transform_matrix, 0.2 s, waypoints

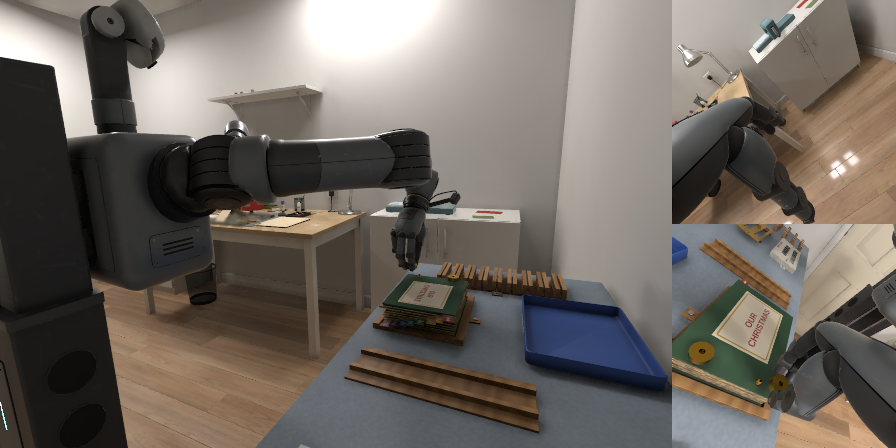R 497 -392 86, 0 0 -100, -100 8 0, 17, tips 17 25 123, 25 60 125, 6 58 125, -14 43 56. L 599 154 232, 0 0 -100, -100 0 0, 96, tips 17 13 122, 29 -106 123, 6 -107 125, -18 -107 121. Base. Camera -297 -659 348, 84 51 -19, 51 -86 -3
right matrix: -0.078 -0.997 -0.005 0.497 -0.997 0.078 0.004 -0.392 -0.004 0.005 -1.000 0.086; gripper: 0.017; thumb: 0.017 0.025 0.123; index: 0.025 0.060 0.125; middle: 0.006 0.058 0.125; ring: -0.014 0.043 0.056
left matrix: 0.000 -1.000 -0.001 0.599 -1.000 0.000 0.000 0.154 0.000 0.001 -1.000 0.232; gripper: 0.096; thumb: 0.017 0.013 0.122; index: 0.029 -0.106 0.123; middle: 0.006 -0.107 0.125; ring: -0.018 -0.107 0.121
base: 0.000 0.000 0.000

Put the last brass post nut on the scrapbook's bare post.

right matrix: -0.080 -0.997 -0.004 0.496 -0.997 0.080 0.004 -0.396 -0.004 0.004 -1.000 0.085; gripper: 0.003; thumb: 0.018 0.039 0.120; index: 0.025 0.052 0.122; middle: 0.006 0.052 0.122
left matrix: 0.000 -1.000 -0.001 0.599 -1.000 0.000 0.001 0.154 -0.001 0.001 -1.000 0.233
